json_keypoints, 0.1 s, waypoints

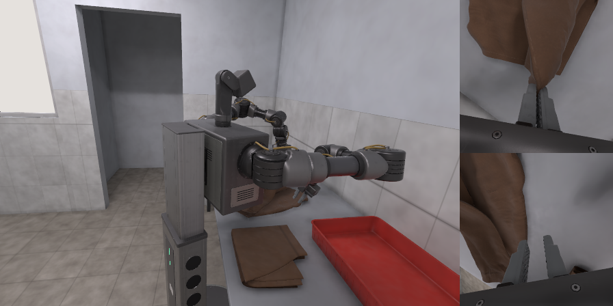R 443 -81 111, -3 38 -93, 17 -91 -38, 22. L 614 207 174, 16 -10 -98, -16 98 -12, 4. Base. Camera -361 -717 638, 50 81 -30, 85 -52 4
{"right": {"points": [445.7, -126.5, 221.8, 439.2, -62.2, 118.5, 446.1, -100.3, 102.8]}, "left": {"points": [594.9, 218.6, 292.0, 612.1, 218.7, 172.7, 616.0, 195.6, 175.5]}, "base": [0.0, 0.0, 0.000]}

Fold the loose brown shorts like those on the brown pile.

{"right": {"points": [345.0, -104.7, 225.7, 334.5, -42.5, 120.6, 342.5, -88.9, 104.2]}, "left": {"points": [614.8, 158.6, 259.6, 632.9, 164.9, 140.6, 636.6, 142.5, 142.2]}, "base": [0.9, 0.0, 0.001]}
